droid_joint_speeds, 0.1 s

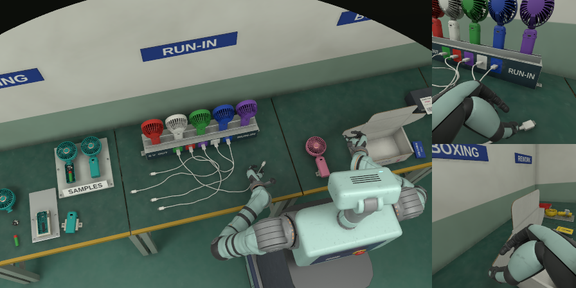R joints 8 40 -31 144 117 126 -96, 392 -247 255, 75 25 -62, 31 -95 -1, 14, tips 13 21 105, 13 58 105, 6 37 62. L joints 5 34 -51 106 130 58 -56, 400 128 43, 52 -59 -62, -75 -66 1, 11, tips 13 -23 104, 13 -56 105, 5 -36 62. Torso joints 373. Base. Camera -229 516 1894, 39 -11 -91, -23 -97 2

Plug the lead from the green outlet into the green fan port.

[0.00, 0.00, 0.00, 0.00, -0.01, 0.01, -0.01, 0.83, 0.000, 0.000, 0.000, 0.000, 0.000, 0.000, 0.000, 0.000, 0.000, 0.11, -0.41, 0.03, -0.51, -0.23, -0.12, 0.30, 0.87, 0.000, 0.000, 0.000, 0.000, 0.000, 0.000, 0.000, 0.000, 0.000, 0.000, 0.000, 0.000, 0.00]
